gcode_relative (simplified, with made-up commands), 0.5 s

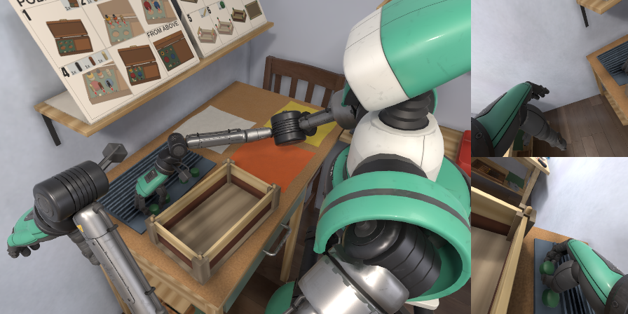R 597 -8 823, 0 0 -100, 67 74 0, 21, tips 15 29 124, 24 66 125, 6 65 125, -10 42 57, -22 41 52. L 522 322 1111, 0 0 -100, -100 0 0, 96, tips 15 12 123, 21 -106 124, 4 -106 125, -13 -107 122, -28 -104 102. Base. Camera 146 525 1585, 25 -72 -65, -94 -33 0

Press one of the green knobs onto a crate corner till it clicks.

T1 G91 G1 X0.3 Y0.0 Z9.1 A0.0 B0.0 C0.0 S5.9
T1 M100 (thumb) 0.7 -2.6 1.3
T1 M100 (index) 0.2 2.1 0.3
T1 M100 (middle) 0.2 1.0 0.4
T1 M100 (ring) -0.9 0.8 -0.5
